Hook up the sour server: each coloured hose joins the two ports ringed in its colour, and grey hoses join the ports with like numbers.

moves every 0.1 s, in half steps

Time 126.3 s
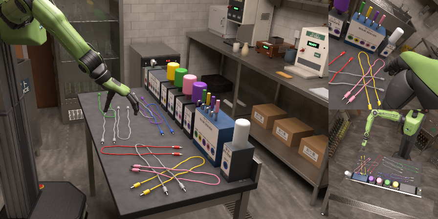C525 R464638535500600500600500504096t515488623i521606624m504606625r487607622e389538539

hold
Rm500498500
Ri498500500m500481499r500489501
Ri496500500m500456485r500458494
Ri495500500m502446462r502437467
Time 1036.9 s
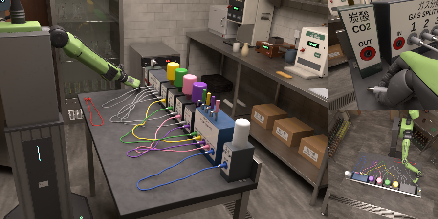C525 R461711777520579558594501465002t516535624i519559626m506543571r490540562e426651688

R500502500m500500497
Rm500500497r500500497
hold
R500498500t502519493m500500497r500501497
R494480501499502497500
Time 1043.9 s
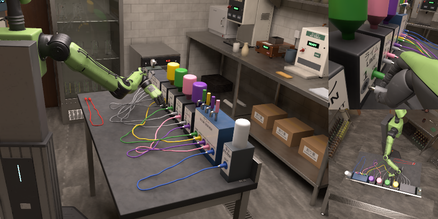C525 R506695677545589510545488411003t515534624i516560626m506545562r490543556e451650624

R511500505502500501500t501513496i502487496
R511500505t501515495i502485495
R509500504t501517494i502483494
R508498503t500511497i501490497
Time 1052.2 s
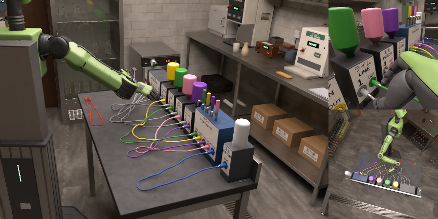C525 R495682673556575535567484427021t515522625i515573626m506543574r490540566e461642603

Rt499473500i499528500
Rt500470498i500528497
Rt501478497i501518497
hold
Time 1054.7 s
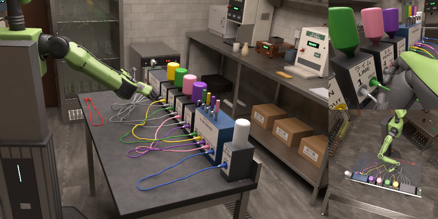C525 R495682673556575535567484427010t517528607i518563608m506543574r490540566e460642603

hold
Rt500500499
Rt500501500
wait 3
R500498500
R500490500e500490500
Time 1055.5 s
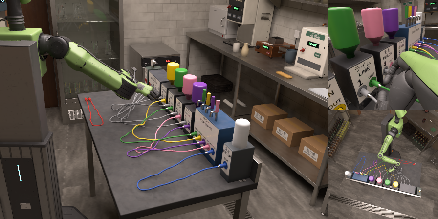C525 R495682673556575535567484427008t517531607i518563608m506543574r490540566e461642603

R500476500e500478500
R498464499e500464500
R498454499e502458501
R500444500e503452502
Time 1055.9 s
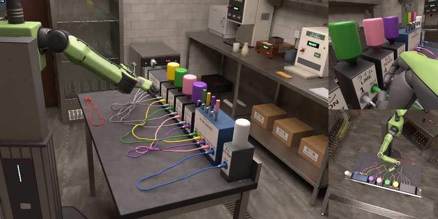C525 R495673673557574535566484427008t517531607i518563608m506543574r490540566e461635604

R500446500e503452502
R501452498e502456501
R501452498e500456500
R501456498e500456500
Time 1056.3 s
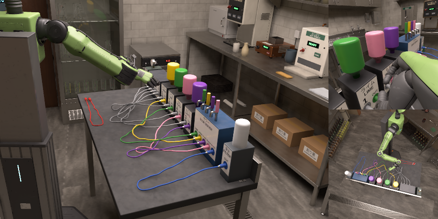C525 R495662673557574535566483427008t517531607i518563608m506543574r490540566e461624604

R501456498e500458500
R499454497e500456500
R500454500e500456500
R500456500e500458500
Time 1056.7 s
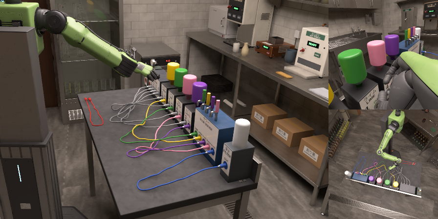C525 R495653673557574535566484427008t517531607i518563608m506543574r490540566e461614604

R501462498e498458499
R499472497e497466498
R498486499
hold
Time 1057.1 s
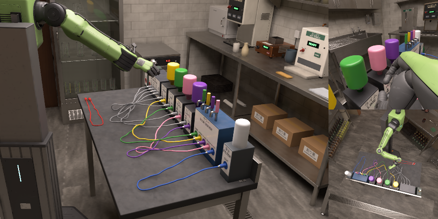C525 R495648673556575535567484427008t517531607i518563608m506543574r490540566e461607603

hold
hold
R500498500
hold
B500500507
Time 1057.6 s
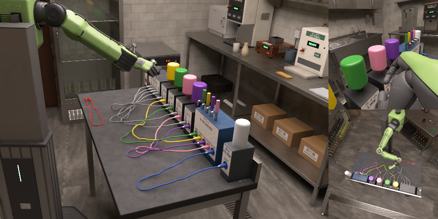C525 R495648673557574535567484427008t517531607i518563608m506543574r490540566e461608604

B500500522
R499498502 B500500541
R497498505 B500500554
B500500560
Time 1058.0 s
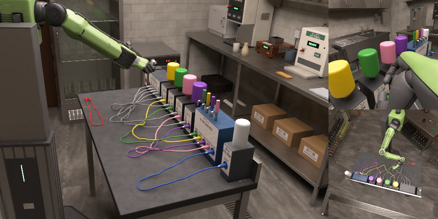C525 R484648689552575541574484435008t517531607i518563608m506543574r490540566e458608616

B500500558
B500500549
B500500533
B500500515
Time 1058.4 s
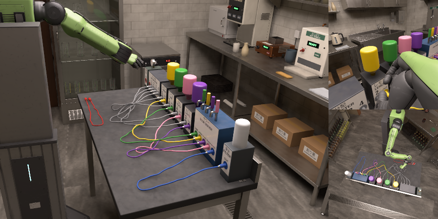C525 R467648708546575548583484446008t517531607i518563608m506543574r490540566e452608632

R502500497
hold
hold
hold
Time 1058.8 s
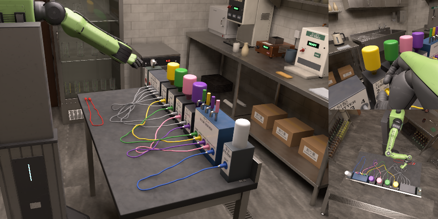C525 R467648708546574549583484447008t517531607i518563608m506543574r490540566e452608632

hold
R485514483499496502500
R471528464498494503500
R462538446497492508500
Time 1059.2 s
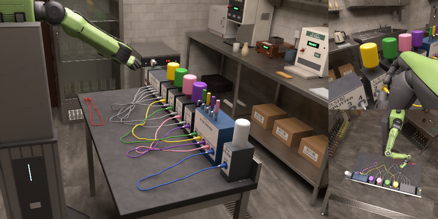C525 R464651705543576549585485449008t517531607i518563608m506543574r490540566e452608629

R454544436496492509500
R448546430494492513500
R449546425493494514500
R450542424493494514500
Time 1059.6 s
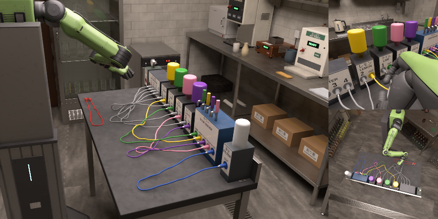C525 R453661689534581549588491454008t517531607i518563608m506543574r490540566e453610618

R448540422492496516500
R448540422491500518500
R448540422490502519500
R447538421490504519500
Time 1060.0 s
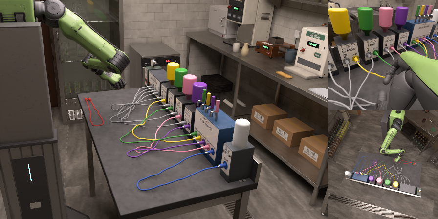C525 R441670672522587544590500456008t517531607i518563608m506543574r490540566e450613606

R448538422490506519500
R448538422487510520500
R448540422487512520500
R448544422487516520500
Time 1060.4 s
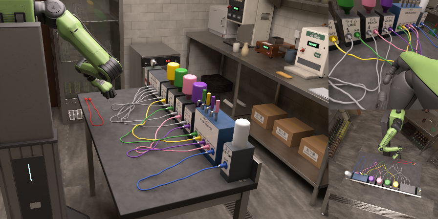C525 R430678655511593535586509449008t517531607i518563608m506543574r490540566e443618593

R451548429486520517500
R460556447482520512500
R469560467481520507500
R478554486483518503500
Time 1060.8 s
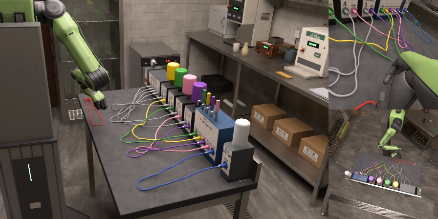C525 R421690642507597522576510436008t517531607i518563608m506543574r490540566e430626585

R486544496484512502500
R492524497
R497508498497502501500
hold
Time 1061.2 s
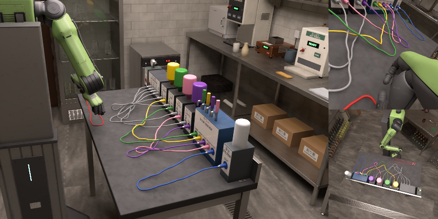C525 R419696641507599515572505431008t517531607i518563608m506543574r490540566e425631587

hold
R502516504497502501500
R504534505493502500500
R504544505490502501500
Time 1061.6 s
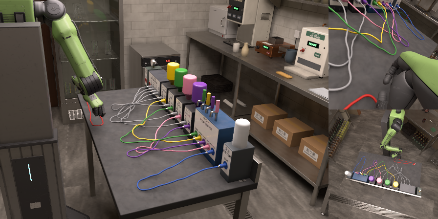C525 R420700642507599512572504430008t517531607i518563608m506543574r490540566e423632589

R504546505492502502500
R502544504494502501500
R502540501494504501500
R500534500496502502500
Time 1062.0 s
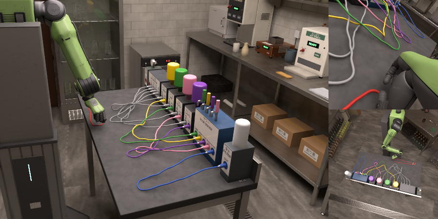C525 R420710642506600507570500429008t517531607i518563608m506543574r490540566e419636592

R500528500
R500524500499500502500
R500518500
hold
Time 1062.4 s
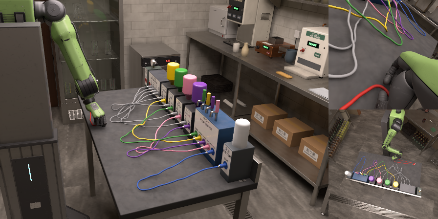C525 R420715642505600506570501428008t517531607i518563608m506543574r490540566e417637594

R498502499500500500500
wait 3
R500502500i500501500
hold
R500504500
hold
hold
Rt500505500i500496501
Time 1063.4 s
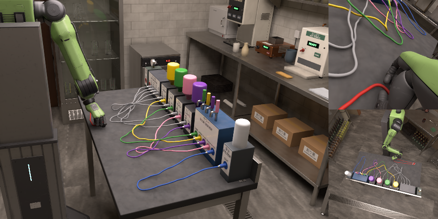C525 R420715642505600505570501428007t517531606i518563607m506543575r490540566e417637594

hold
hold
Ri500496500
R501502503i500496500
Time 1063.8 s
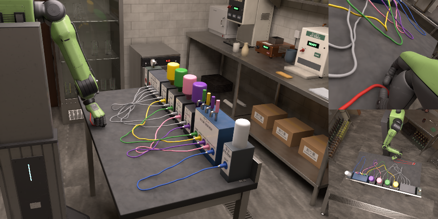C525 R420715642505600505570500428000t517536606i518558607m506543574r490540566e417637594

Rt500501500i500496500
Rt500502501i500496501
R500504500i500496501
Rt500503500i500496500
R500504500t500504500i500495500
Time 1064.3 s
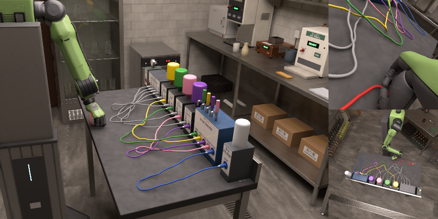C525 R420715642505600505570500428000t517537607i519555608m506543574r490540566e417637594

Ri501495500
R500502500t500500499i500499499
Rt501504498i501496498m500500498r500500499
Rt501505497i501495497m500500497r500500497
Rm500500497
Rm500500497r500500497
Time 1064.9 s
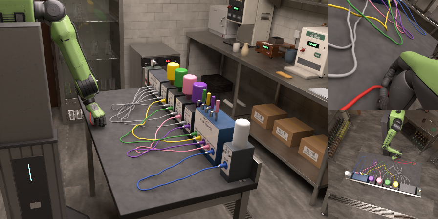C525 R420715642505600505570501428000t518538607i519554608m506543571r490540563e417637594

R501502503m500500497r500500497
Rm500500497
Rm500500497r500500497
Rm500500497
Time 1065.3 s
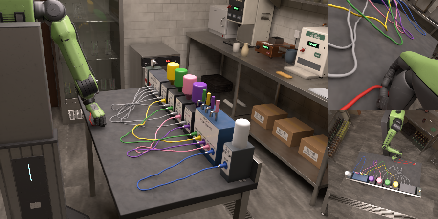C525 R420715642505600505570500428000t518538606i519554608m506544567r490541560e417637594

Rm500500497r500501498
R500498500m500501498
R500494500r500501499
R500486500m500501499r500501499
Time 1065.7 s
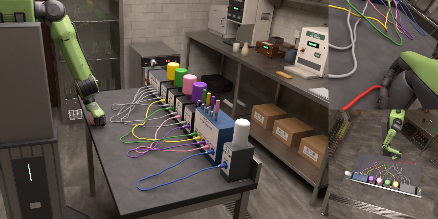C525 R420714642505600505570500428000t518538607i519554608m506544565r490542558e417637594

R500478500499500497500
R500470500
R500464500502498497500
R500470500
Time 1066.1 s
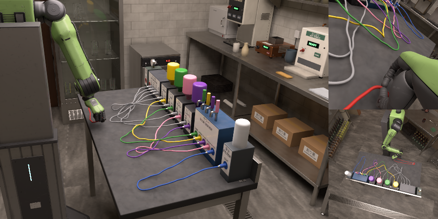C525 R420708642507600506570500429000t518538607i519554608m506545564r490542557e419636592

R498486499
R500496500
hold
hold
R500488519503494502500
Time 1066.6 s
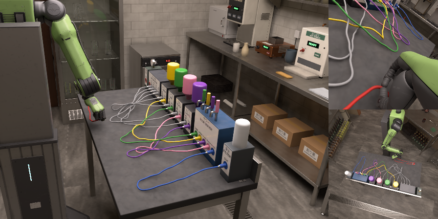C525 R420707642507600506570499429000t518538607i519554608m506545564r490542557e420635592

R500474540509486504500
R499462557512482503500
R499454564512478503500
R498450568512476503500
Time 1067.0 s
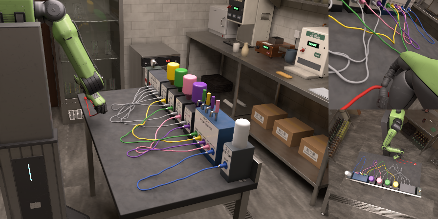C525 R420699653503599515579507439000t518538607i519554608m506545564r490542557e424634596

R495448569515474503500
R494446570513474502500
R495446569512474501500
R497446570513474499500
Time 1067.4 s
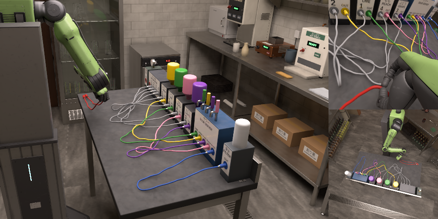C525 R419687669498597524589513457000t518538607i519553608m506545564r490542557e429633603

R497446570511476498500
R496448572509476497500
R494448570509476497500
R495448569508476496500
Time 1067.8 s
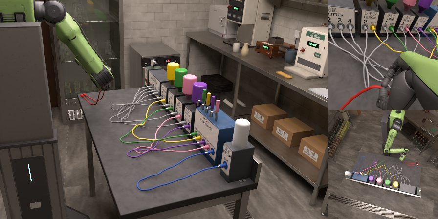C525 R418675685495595531596513475000t518538607i519553608m506545564r490542557e432631612

R497446570508478496500
R497448570508480496500
R497448570508480496500
R496448572506480494500
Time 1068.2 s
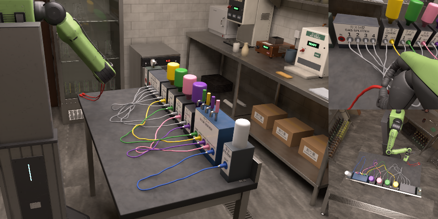C525 R417664701493593535599510492000t518538607i519553608m506545564r490542557e432630624

R496446572506482494500
R495446569506484494500
R495448569505486496500
R497448570505488496500
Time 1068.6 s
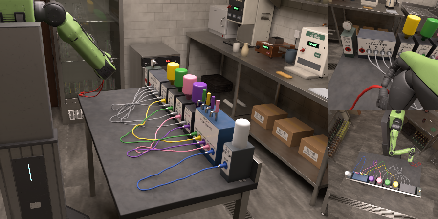C525 R416654714492592537600507503000t518538607i519553608m506545564r490542557e430629636

R498450568504488498500
R497450565502490497500
R497452563501490498500
R495454562503492499500
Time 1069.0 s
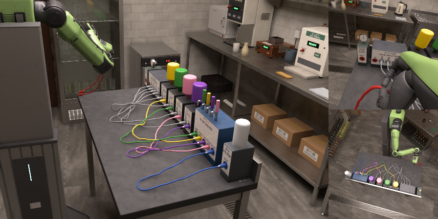C525 R416641731491592538599505513000t518538607i519553608m506545564r490542557e426626649

R497454558502492501500
R498454554500492500500
R497452548500490500500
R496448538499488497500
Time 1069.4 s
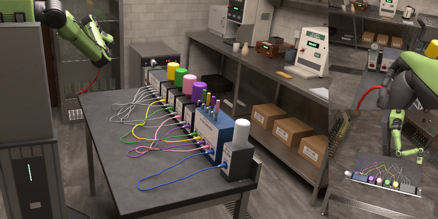C525 R415631743488592537598505519000t518538607i519553608m506545564r490542557e421622660

R497444527500484493500
R498442513502482489500
R499442504502482487500
R499446502502482487500
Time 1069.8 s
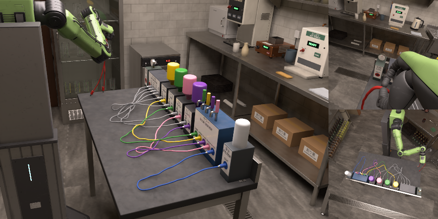C525 R415619747490593536595498532000t518538607i519553608m506545564r490542557e420618666

R497450501502482487500
R498452499502484487500
R498454499503486488500
R498456499505486489500
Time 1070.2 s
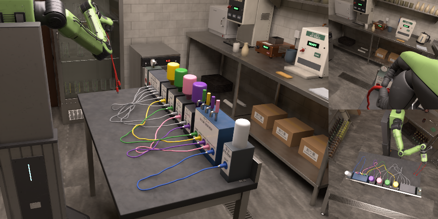C525 R415608747494593536589488543000t518538607i519553608m506545564r490542557e422614668

R497458501505486489500
R497458501504488491500
R498460499504490491500
R498466499504490491500
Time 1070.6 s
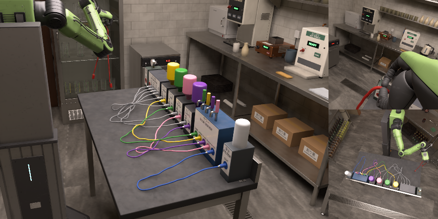C525 R415599747498592539584480551000t518538607i519553608m506545564r490542557e423612670

R498468499504492491500
R498470499503492492500
R499472497503494492500
R499476497503494495500
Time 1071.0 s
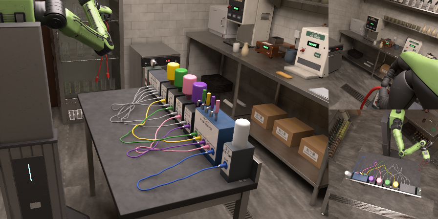C525 R415593747502591541579474555000t518538607i519553608m506545564r490542557e423609671

R498478499503496495500
R498486499
hold
hold
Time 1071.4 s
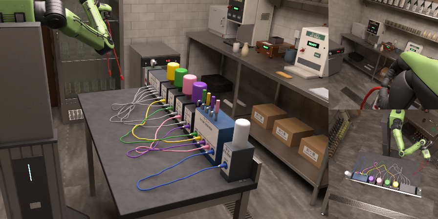C525 R415590747503591542577471557000t518538607i519553608m506545564r490542557e424608672

hold
hold
hold
hold
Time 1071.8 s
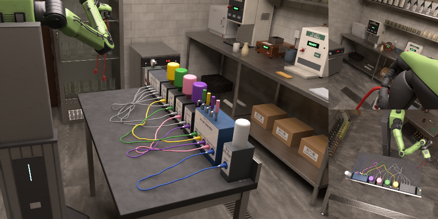C525 R415590747503591542577471556000t518538607i519553608m506545564r490542557e424608672

hold
hold
hold
R498500499
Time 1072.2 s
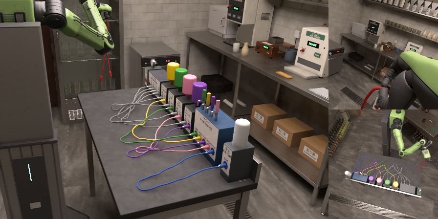C525 R415590747503591542577471556000t518538607i519553608m506545564r490542557e424608672

hold
hold
hold
hold
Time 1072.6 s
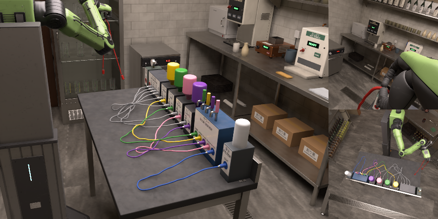C525 R414590747503591542577471557000t518538607i519553608m506545564r490542557e424609672

hold
hold
hold
hold
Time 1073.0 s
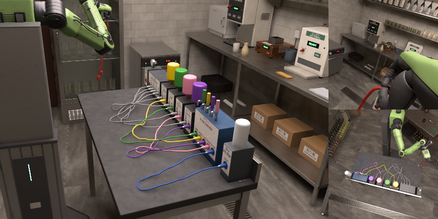C525 R414590747503591542577471557000t518538607i519553608m506545564r490542557e424609672

hold
hold
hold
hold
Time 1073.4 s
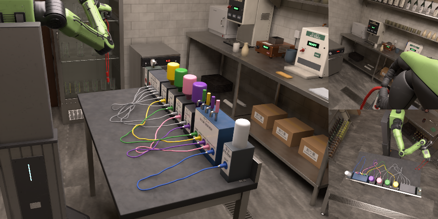C525 R414590747503591542577471557000t518538607i519553608m506545564r490542557e424609672

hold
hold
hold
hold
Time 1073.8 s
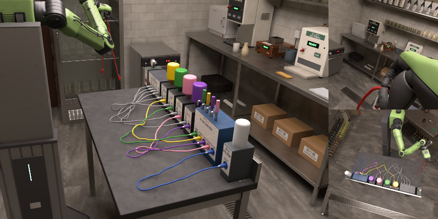C525 R414590747503591542577471557000t518538607i519553608m506545564r490542557e424609672

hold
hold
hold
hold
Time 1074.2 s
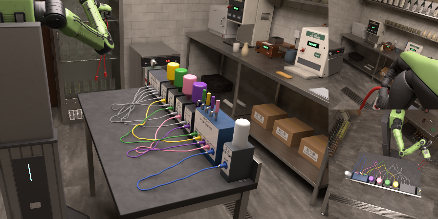C525 R414590747503591542577471557000t518538607i519553608m506545564r490542557e424609672

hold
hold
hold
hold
